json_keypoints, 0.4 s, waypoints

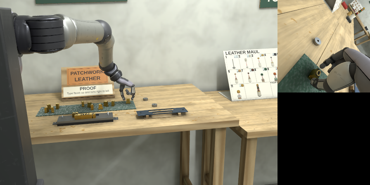R 556 -428 29, 0 0 -100, -7 -100 0, 16, tips 12 20 105, 13 59 106, 6 36 62, -8 34 55. Base. Camera -750 -312 435, 95 -12 -28, -14 -99 -3
{"arm": {"points": [556.6, -428.0, 149.0, 557.3, -410.2, 29.0, 554.7, -445.9, 29.0], "thumb": [12.4, 19.5, 104.5], "index": [12.6, 59.4, 105.7], "middle": [5.7, 36.5, 62.0], "ring": [-8.2, 33.8, 55.1]}, "base": [0.0, 0.0, 0.000]}

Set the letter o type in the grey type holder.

{"arm": {"points": [556.5, -428.0, 146.5, 557.0, -413.9, 26.5, 555.0, -442.3, 26.5], "thumb": [12.4, 24.5, 104.5], "index": [12.6, 53.4, 105.7], "middle": [5.6, 36.5, 62.2], "ring": [-8.2, 33.8, 55.2]}}
